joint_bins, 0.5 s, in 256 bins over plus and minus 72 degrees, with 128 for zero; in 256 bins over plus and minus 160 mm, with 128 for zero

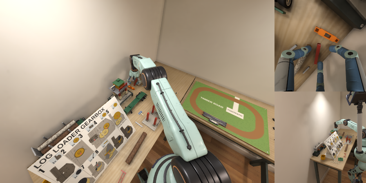R joints 11 65 40 3 60 -38, 704 -136 50, 14 0 -99, 89 44 12, 56, tips 0 -36 147, 31 18 147, -31 18 147. Torso joints 289. Base. Camera 42 173 719, 59 -31 -74, -46 -89 0

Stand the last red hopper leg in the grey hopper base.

128 130 124 128 130 132 101 128 128 128 128 128 128 128 128 128 128 128 128 128
